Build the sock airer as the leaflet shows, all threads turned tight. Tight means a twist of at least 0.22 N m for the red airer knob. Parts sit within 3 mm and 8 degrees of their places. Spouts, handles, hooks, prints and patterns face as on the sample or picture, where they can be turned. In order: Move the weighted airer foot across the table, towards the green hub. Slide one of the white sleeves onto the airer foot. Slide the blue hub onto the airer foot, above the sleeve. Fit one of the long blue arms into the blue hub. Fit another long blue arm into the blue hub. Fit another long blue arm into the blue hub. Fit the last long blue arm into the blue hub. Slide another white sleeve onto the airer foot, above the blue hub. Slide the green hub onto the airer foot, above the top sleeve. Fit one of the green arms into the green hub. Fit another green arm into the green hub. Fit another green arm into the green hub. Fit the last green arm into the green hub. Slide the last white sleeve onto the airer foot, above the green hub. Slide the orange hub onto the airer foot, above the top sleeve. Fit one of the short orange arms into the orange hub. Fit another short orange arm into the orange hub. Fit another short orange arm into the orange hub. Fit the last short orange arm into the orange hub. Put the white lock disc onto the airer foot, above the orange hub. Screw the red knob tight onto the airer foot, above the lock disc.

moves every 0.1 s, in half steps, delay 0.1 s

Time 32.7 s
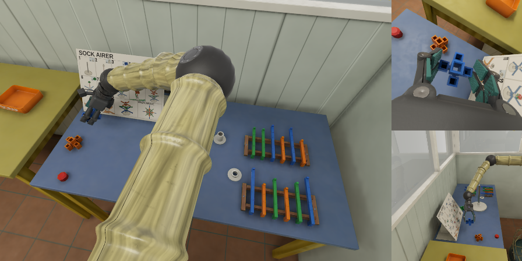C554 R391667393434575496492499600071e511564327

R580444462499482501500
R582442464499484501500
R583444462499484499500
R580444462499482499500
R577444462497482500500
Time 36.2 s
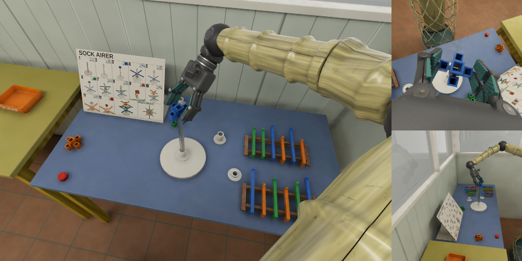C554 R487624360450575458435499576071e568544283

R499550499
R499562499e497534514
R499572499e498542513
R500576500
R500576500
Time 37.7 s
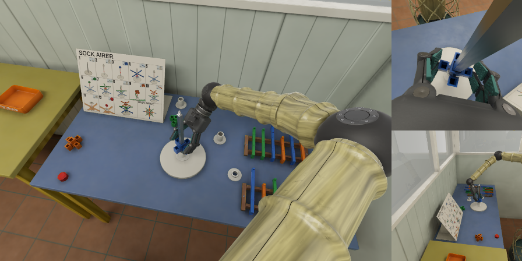C554 R487676360450575458436499576071e563571293

R500514500
hold
R499502499
R499500499
hold
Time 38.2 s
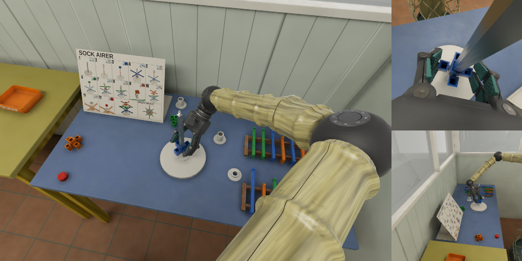C554 R487679360450576458436500576071e562572293

R499500499500500500519
hold
hold
hold
R500498503
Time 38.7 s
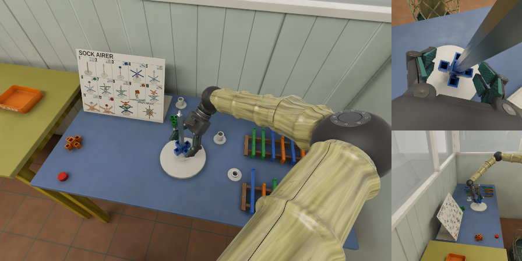C554 R487679360450575458436500576090e563572293

R506492506
R512484510
R525470520
R539460526
R558460520502494496500
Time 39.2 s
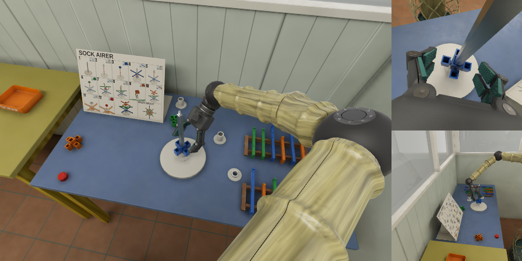C554 R493673364450575458436499577090e563569293

R575468506506486492500e516478482
R584482486510480490500
R586500465512478489460
R575510442512476489460
R565514427512474489460
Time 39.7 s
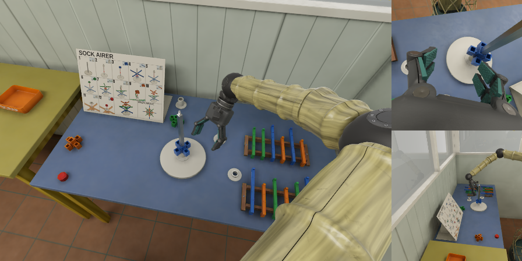C554 R515670358464583458423499564072e570562284

R561516419514476489460e547480433
R561516417514476489479e548484426
R561518417513476490500e546484423
R561518419513476490500e541488425
R561516419514476492500e543492415
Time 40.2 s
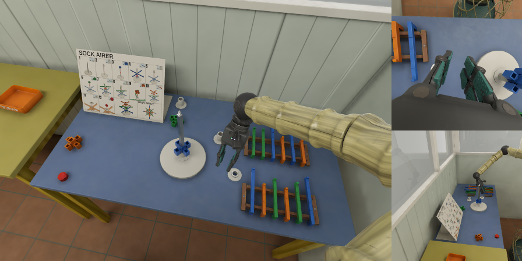C554 R532675336482591463410500544030e583558264

R561514419514476495500e540496412
R561516419514476495500e538496406
R560516421514476495500e533502405
R551514432514480495500e531508405
R542512443510484496500e523510420
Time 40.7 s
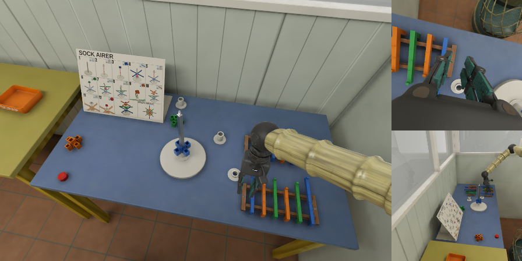C554 R549679314493596475403500524030e593558237

R528508460506488497500
R516504476504492499500
R507502490
R502500496
hold
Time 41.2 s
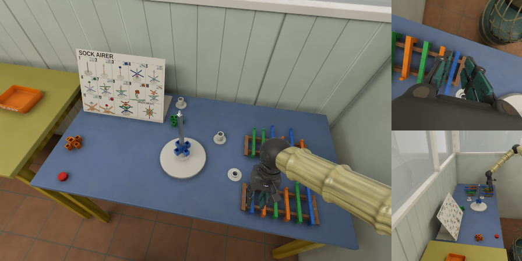C554 R553681308496597478402500517030e596559228

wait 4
R497498500
hold
hold
hold
R501512501
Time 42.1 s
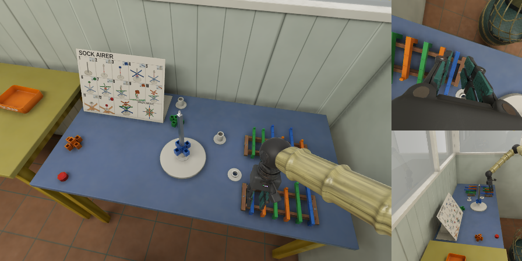C554 R553681308496597478402500518030e596559228

R500528503
R500540503
R500544503
R500536500
R499524499e500510506
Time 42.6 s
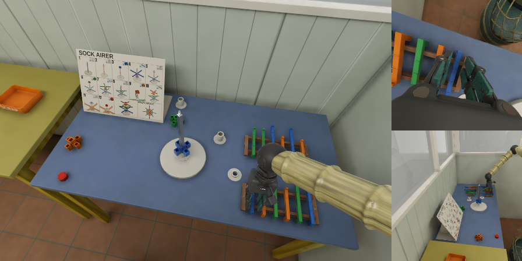C554 R554691309496597477402500518030e594561234

R497510500e500512500
Re500502500
hold
R497498500500500500470
R499502499
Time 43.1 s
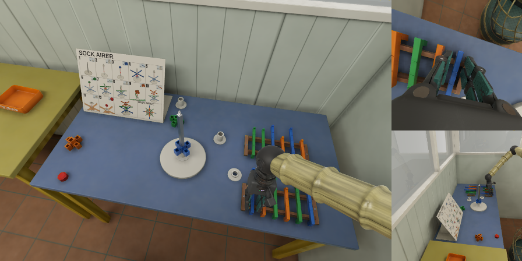C554 R553692309496597478402500518030e594562234

hold
hold
hold
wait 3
R497488500
R497472500
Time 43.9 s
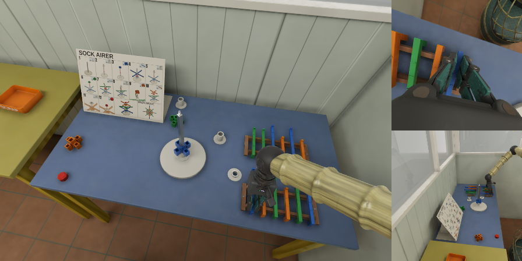C554 R553691309496597478402500518011e594562234

R496450501500504500500
R493432504500510500500e505484470
R477430514499528499500e503486480
R461440526499546499500
R454458533500554500500
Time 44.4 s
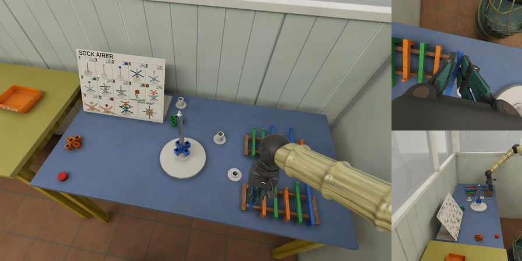C554 R549675312492597479407500538011e595557229

R451474533500556500500
R451482530500556500500
R453484529500556500500e497498514
R454484527500558500500e497500511
R454486530501558501500e494496517
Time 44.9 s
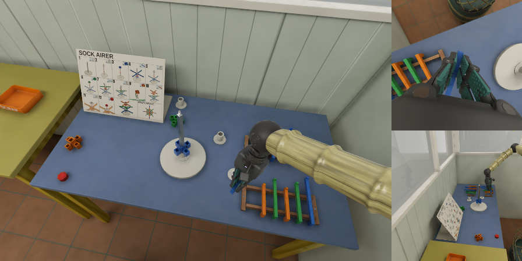C554 R536670320482597486440501580011e594555234

R453484531501556501500e495494515
R451484530500556500500e494494520
R453484531500556500500e494490520
R453484531500556500500e494490520
R454484530500558500500
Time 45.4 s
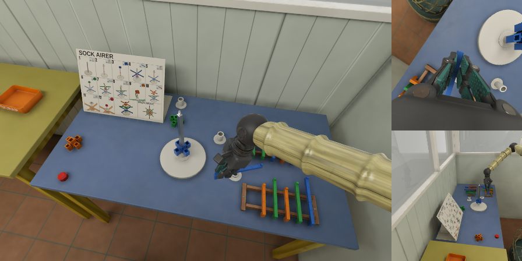C554 R523666329477597497490501600011e592553240

R454486530501558499500
R454484530501556499500
R454484530500556500500e488486531
R453486531501556501500e486488532
R454488533501556501500e482482539
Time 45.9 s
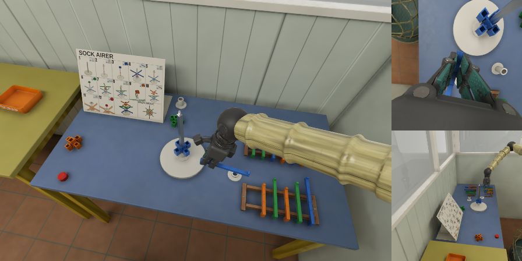C554 R510662337479597510543500590011e588548249

R452492534500554500500e476484550
R450496537500548500500e473488556
R451510538500538500500e470496562
R457518539500528500500e469502563
R470518532500516500500e476506548
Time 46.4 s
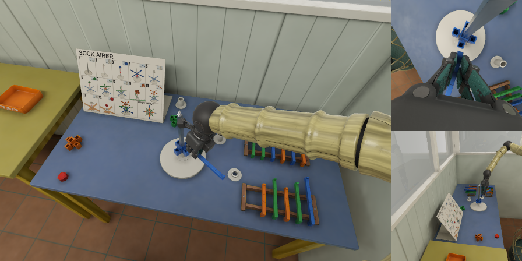C554 R497663347485597517575501566011e580546265

R481514521
R491508508
R499500501
hold
hold
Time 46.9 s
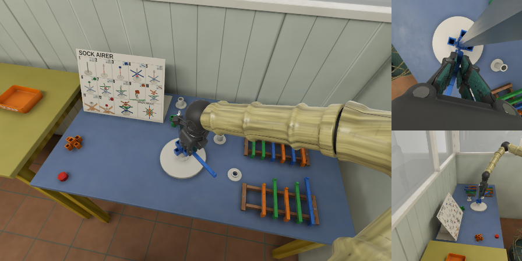C554 R495665350485597517577500564011e578547269

R500508500
R500516500
R499520501501500499500
R497520500
R499518499
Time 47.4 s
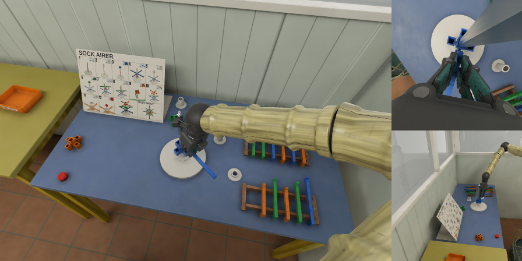C554 R495669350485597518577500564011e578548271

R501518499501502501500
R501520499
R499526501501500501500
R497524503501498501500e503520500
R497524500503500503500e504522499
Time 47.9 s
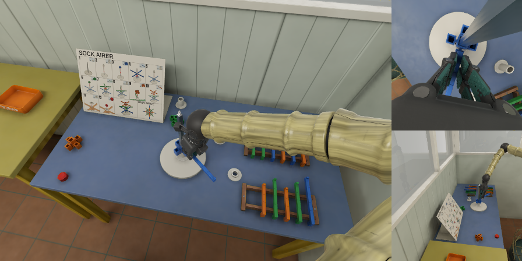C554 R495674350484597519577500564011e578551271

R497522500503500503500e503518500
R497520500503500503500
hold
hold
R497508503500498500510
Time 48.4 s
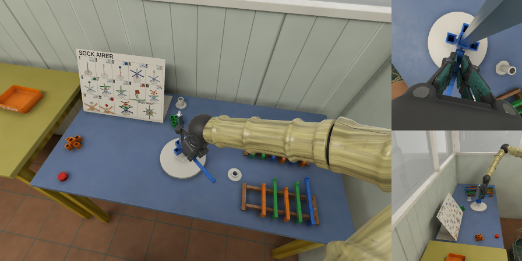C554 R495675350482596522577500564011e579553270

R496502501500498500518
R496500501
hold
R501496499
R503496497
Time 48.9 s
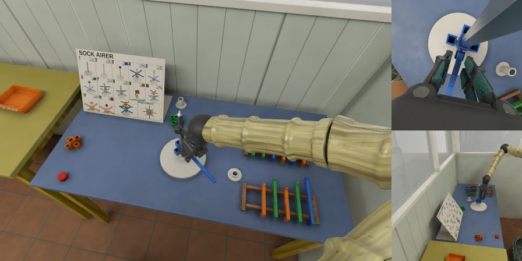C554 R495675350482596522577500564029e579553270

R504490496
R506478492
R513460485500502500500
R525448479497504500500e519476457
R548458487493510496500e518480458
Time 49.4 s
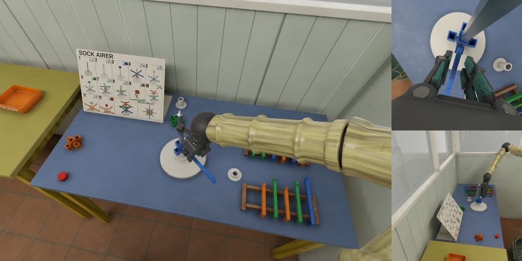C554 R499667347483596522578500563029e582549263

R574478502489518491500e512484469
R590502516483524488500e503492492
R598516525480528488500e497494506
R601522528480530488500e493500515
R601522525479530490500e491506520
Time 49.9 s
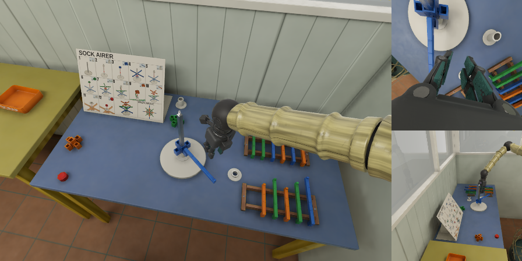C554 R523667351495599510590500544029e583547260

R603522524479530490500e490508524
R601524525479528490500e490510524
R598524528479528492500e485516534
R598522528478530494500e484518535
R597522526479530495500e484524535
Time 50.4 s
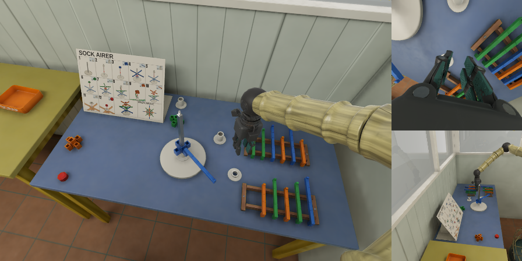C554 R551674358501599489598501517029e580551267

R598522525479528495500e481532541
R598522525477528497500e476538545
R596522525479528498500e473544547
R584518522482526498500
R570514519486522500500
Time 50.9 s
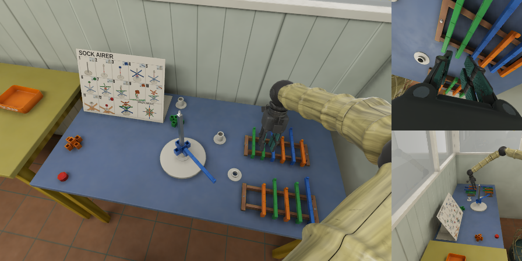C554 R578680364496595470600501490029e574562279

R548510515490514498500
R527506508493508498500
R510502504
R503498500
hold
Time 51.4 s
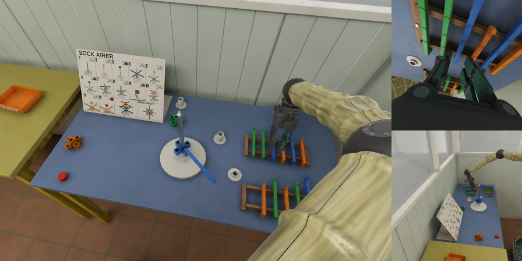C554 R585681366493593464598500483029e570567284

hold
R499512499
R499528496
R499542496
R499546496e496534504
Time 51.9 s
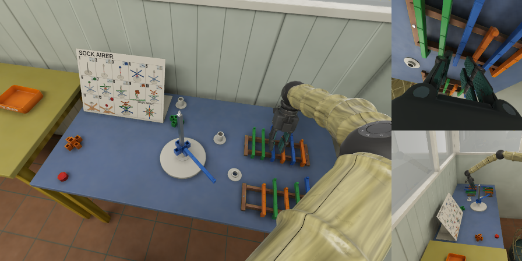C554 R585687366494593465599500483029e569570285

R497538497
R499524499
R497510500
hold
hold
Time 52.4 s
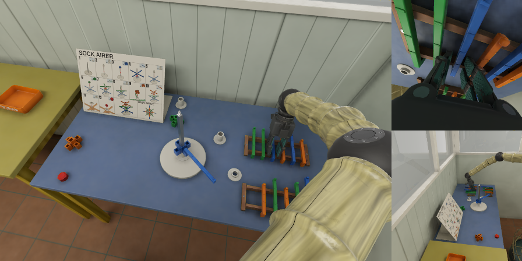C554 R585693366494593465599500483029e569574286

R500498500500500500470
hold
hold
hold
hold
hold
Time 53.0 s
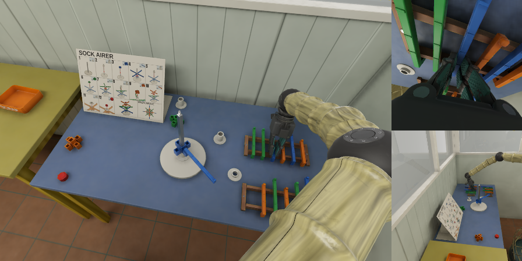C554 R585693366494593465599500483011e569575286

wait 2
R499486499
R497472500
R494450500500502500500
R487432501500504500500
R460426505500510500500e512452486
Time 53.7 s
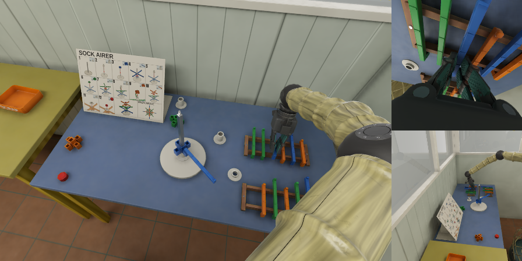C554 R584683366493593465598500482011e571567284

R430432508500518500500e509458489
R409450512500522500500e503466494
R398466514499526501500
R394476513499528501500
R392478512500528500500e491478508
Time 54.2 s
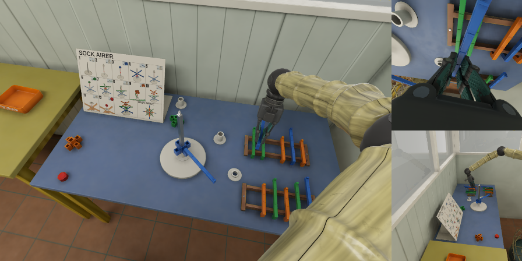C554 R560671369486593467592500461011e570557283

R392476512500526500500e490480510
R391476513500526503500e487480512
R391478516500528503500e484480515
R391476516500528500500e483478517
R392476514500528500500e481478518
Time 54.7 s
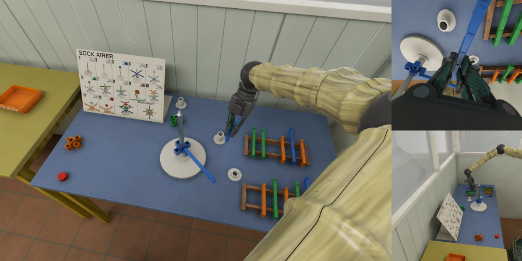C554 R530664372479593472579500439011e567551287

R395478512501526501500e480480519
R399486507501524501500e480484519
R407494501500520500500e481488518
R422508491500514500500
R440518483501508501500
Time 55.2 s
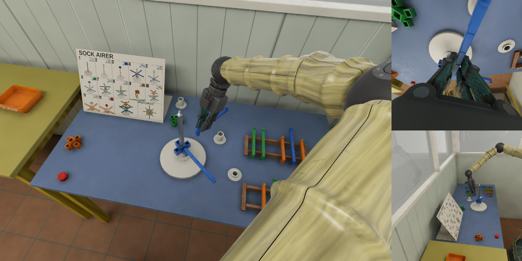C554 R504662373474594477566499425011e561546292

R461520482500504503500
R478516485
R490508493
R497502497
hold
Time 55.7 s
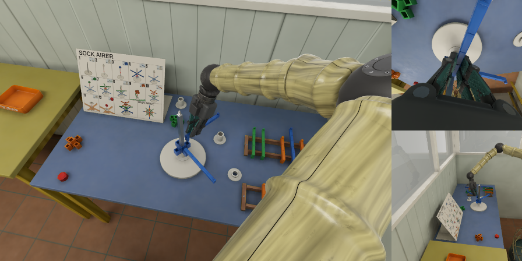C554 R499665370472593477564500423011e560547293

hold
R499506499
R499514499
R497518500
R497518500500502500500
R499518499e503514500
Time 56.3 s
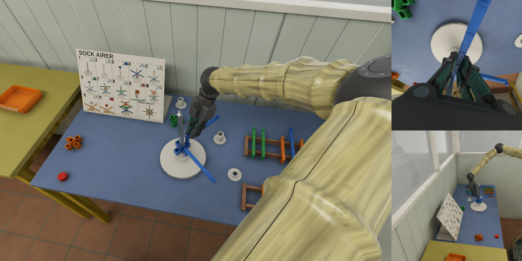C554 R498669370472593477564500423011e560548294

R499516499
R500516500
R499516499499500501500
R499518499
R499522499499500501500
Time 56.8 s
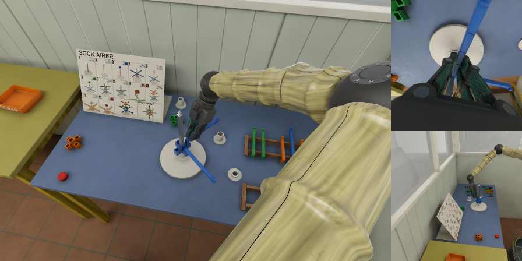C554 R498672370471593477563500423011e560552295

R499524499499500501500
R499524499499500501500
R499522499499500501500
R499518499499500501500
R499518499
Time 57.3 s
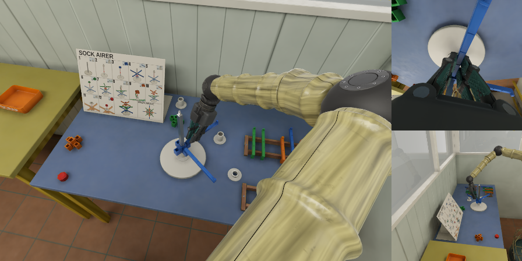C554 R499676370468591475564501423011e559555296

hold
hold
R497508497501500499510
R497502497501500499518e503500497
R499496499e503498497
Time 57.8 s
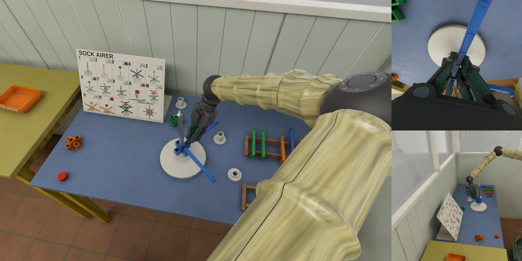C554 R498677370468591474564501423025e560556295

R500490500e501496499
R503486503e500494500
R510478507e504488493
R519458515e506482492
R531446518e507480490
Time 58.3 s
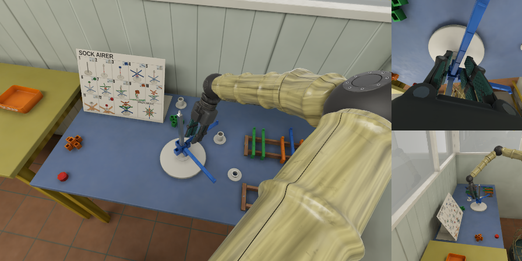C554 R500673371468591475564501423029e561553294

R553456513499494499500e510486488
R578476503499486499500e516496482
R595498495500482500500e523506475
R604514490501480499500e523516478
R605520488501478499500e522518476
